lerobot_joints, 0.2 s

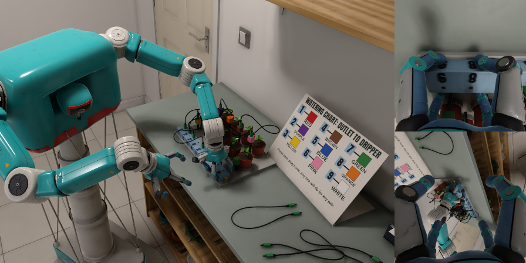R joints 60 24 -31 76 75 -80 -133, 564 -36 248, 14 63 -76, -99 7 -12, 100, tips 0 -57 124, 57 0 123, 0 57 123, -57 0 123. L joints 61 40 -73 72 69 -77 66, 531 268 32, 4 12 -99, -94 -34 -8, 61, tips 0 36 122, 37 0 122, 0 -38 123, -39 0 123. Torso joints 527. Base. Camera 1094 -652 1003, -47 66 -59, 81 58 0
{"right_j1.pos": 60.1, "right_j2.pos": 23.9, "right_j3.pos": -31.3, "right_j4.pos": 76.4, "right_j5.pos": 74.8, "right_j6.pos": -79.8, "right_j7.pos": -132.7, "right_grip.pos": 79, "right_thumb_x.pos": 0.0, "right_thumb_y.pos": -57.0, "right_thumb_z.pos": 123.5, "right_index_x.pos": 56.6, "right_index_y.pos": 0.0, "right_index_z.pos": 123.4, "right_middle_x.pos": 0.0, "right_middle_y.pos": 56.6, "right_middle_z.pos": 123.4, "right_ring_x.pos": -56.6, "right_ring_y.pos": 0.0, "right_ring_z.pos": 123.4, "left_j1.pos": 61.2, "left_j2.pos": 40.1, "left_j3.pos": -72.9, "left_j4.pos": 72.0, "left_j5.pos": 68.6, "left_j6.pos": -77.0, "left_j7.pos": 65.8, "left_grip.pos": 48, "left_thumb_x.pos": 0.0, "left_thumb_y.pos": 36.1, "left_thumb_z.pos": 122.0, "left_index_x.pos": 37.5, "left_index_y.pos": 0.0, "left_index_z.pos": 122.2, "left_middle_x.pos": 0.0, "left_middle_y.pos": -37.8, "left_middle_z.pos": 122.9, "left_ring_x.pos": -39.3, "left_ring_y.pos": 0.0, "left_ring_z.pos": 122.8, "t1.pos": 526.5, "forward.pos": 0.0, "left.pos": 0.0, "turn_left.pos": 0.0}

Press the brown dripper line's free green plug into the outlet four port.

{"right_j1.pos": 60.0, "right_j2.pos": 24.0, "right_j3.pos": -31.1, "right_j4.pos": 75.9, "right_j5.pos": 75.0, "right_j6.pos": -79.7, "right_j7.pos": -133.3, "right_grip.pos": 80, "right_thumb_x.pos": 0.0, "right_thumb_y.pos": -57.1, "right_thumb_z.pos": 123.5, "right_index_x.pos": 56.9, "right_index_y.pos": 0.0, "right_index_z.pos": 123.4, "right_middle_x.pos": 0.0, "right_middle_y.pos": 56.9, "right_middle_z.pos": 123.4, "right_ring_x.pos": -56.9, "right_ring_y.pos": 0.0, "right_ring_z.pos": 123.4, "left_j1.pos": 62.5, "left_j2.pos": 36.5, "left_j3.pos": -73.0, "left_j4.pos": 69.5, "left_j5.pos": 68.2, "left_j6.pos": -77.4, "left_j7.pos": 67.4, "left_grip.pos": 35, "left_thumb_x.pos": 0.0, "left_thumb_y.pos": 14.5, "left_thumb_z.pos": 114.2, "left_index_x.pos": 3.2, "left_index_y.pos": 0.0, "left_index_z.pos": 108.6, "left_middle_x.pos": 0.0, "left_middle_y.pos": -3.2, "left_middle_z.pos": 108.7, "left_ring_x.pos": -4.3, "left_ring_y.pos": 0.0, "left_ring_z.pos": 108.7, "t1.pos": 526.5, "forward.pos": 0.1, "left.pos": 0.1, "turn_left.pos": 0.0}
